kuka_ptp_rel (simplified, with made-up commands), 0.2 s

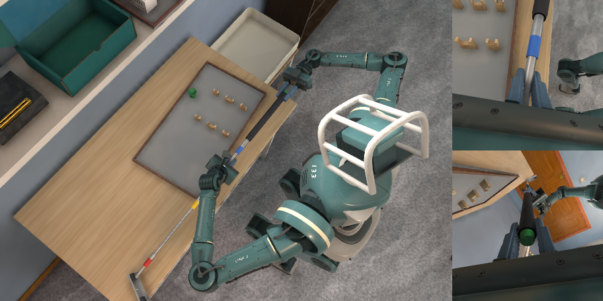R joints 50 78 -69 103 -14 63 96, 386 -219 166, 1 99 -16, -95 6 32, 25. L joints 61 63 -75 122 -79 45 -48, 389 101 105, 9 -75 -66, -99 -1 -13, 13. Torso joints 297. Base. Camera 149 535 1420, 20 -32 -93, -78 -62 5

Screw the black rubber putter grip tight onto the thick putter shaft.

R: PTP_REL {A1 1.60, A2 0.01, A3 -1.79, A4 -0.14, A5 0.40, A6 0.12, A7 20.13}
R: GRIP(21.0)
L: GRIP(0.0)
